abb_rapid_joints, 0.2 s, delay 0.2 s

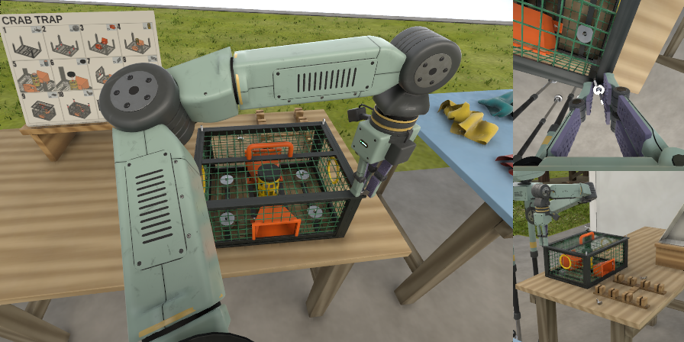R joints -2 112 75 110 64 96 -111, 451 -365 186, 0 0 -100, -2 -100 0, 14. Torso joints 617. Base. Head -24 44. Camera 231 -33 551, 66 -29 -69, -41 -91 0
MoveAbsJ [-1.6,112.0,74.7,109.8,64.2,96.1,-111.4], vmax, fine, tool0;
g_MoveTo 13.6;
Set_torso [617.3];
Set_base [0.0,0.0,0.0];
Set_head [-24.0,43.9];

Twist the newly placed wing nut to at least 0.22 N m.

MoveAbsJ [-0.1,107.5,72.1,109.9,67.3,100.2,-85.5], vmax, fine, tool0;
g_MoveTo 0.0;
Set_head [-24.2,43.9];
